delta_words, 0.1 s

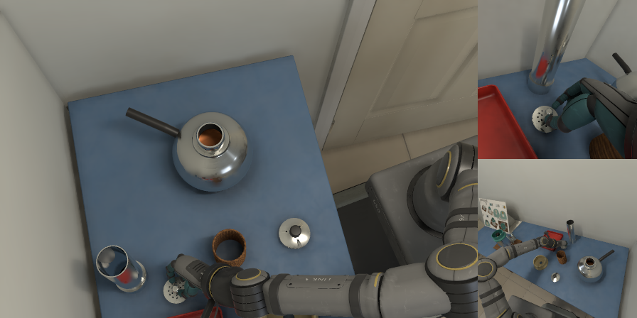R -119 1191 143, -32 91 -24, -60 0 80, 7, tips 13 26 104, 13 54 105, 5 37 61. Base. Camera 1225, -1 95 31, 100 1 0

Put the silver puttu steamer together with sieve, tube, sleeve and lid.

R left 4 down 4 near 3 tipaway 0 open 3t500497500i500501500m500500501 B500500500
